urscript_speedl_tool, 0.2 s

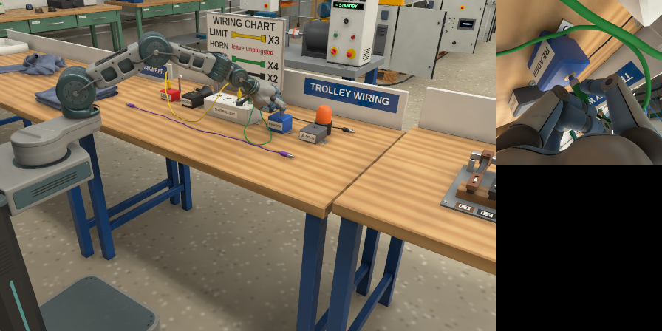R 127 521 1501, 65 60 46, 45 -80 40, 0, tips 0 22 127, 14 0 157, 0 -18 95, -14 0 157. Base. Camera 1468, 0 46 89, 100 0 0

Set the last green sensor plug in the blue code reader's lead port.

speedl(in_tool([0.001, -0.015, 0.010, 0.00, 0.00, 0.00]), a=5)
rq_move(255)
set_thumb([0.000, 0.000, 0.000])
set_index([0.000, 0.000, 0.000])
set_middle([0.000, 0.000, 0.000])
set_ring([0.000, 0.000, 0.000])
set_base([0.000, 0.000, 0.00])
